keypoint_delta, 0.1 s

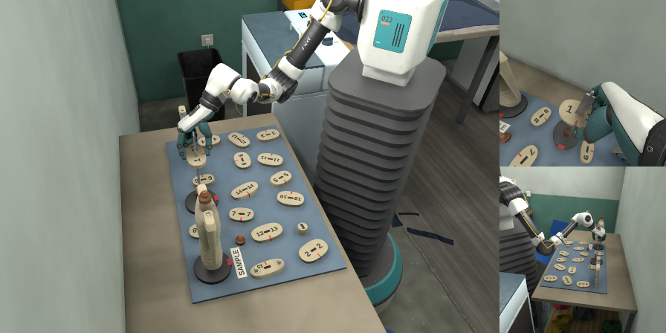R -155 766 881, 7 94 -33, -96 -2 -26, 33, tips 15 14 124, 16 79 125, 6 45 63, -10 43 56, -22 42 51. Base. Camera 979, 0 68 73, 100 0 0

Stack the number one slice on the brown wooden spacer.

R501555500485499496514500504t501515498i501485498m500500500r500499500l500500500 B500500500
